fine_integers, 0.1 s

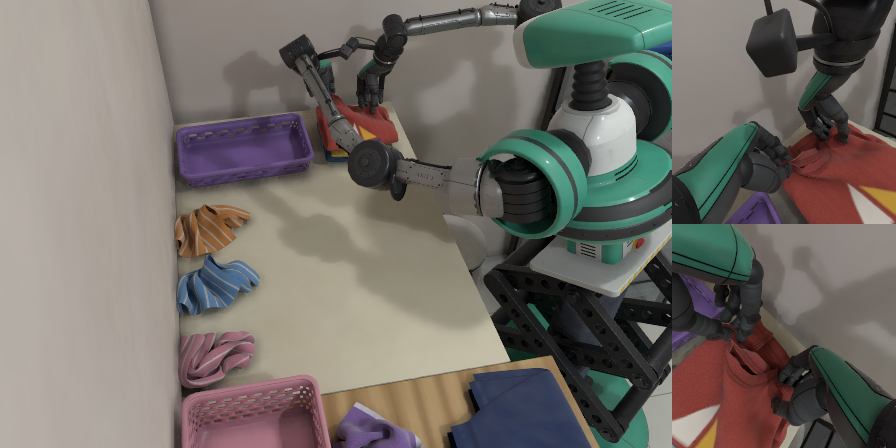R 648 21 833, -28 26 -92, 88 -31 -36, 23, tips 15 28 124, 21 66 126, 4 66 126, -12 63 122, -28 65 110. L 705 109 879, -13 -16 -98, -62 78 -4, 0, tips 14 -44 122, 21 -57 126, 4 -55 125, -13 -49 122, -28 -51 109. Base. Camera -289 1068 1772, 51 -51 -69, -70 -71 0
64845,2143,83343,-22704,-15587,1242,2254,1485,2835,12442,2125,6553,12585,385,6625,12577,-1250,6338,12190,-2809,6525,10964,70505,10851,87875,9716,-27940,1550,0,1438,-4397,12218,2078,-5650,12606,390,-5451,12493,-1252,-4937,12193,-2795,-5103,10941,0,0,0

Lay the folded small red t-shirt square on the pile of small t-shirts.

65054,2116,83283,-22709,-15585,1230,1200,1531,3270,12483,2125,5901,12532,384,6003,12521,-1250,5783,12191,-2751,5939,10964,70503,10849,87870,9714,-27940,1551,0,1756,-5938,11588,2028,-4212,12085,433,-4898,12261,-1252,-4930,12193,-2787,-5099,10942,-14,22,-2
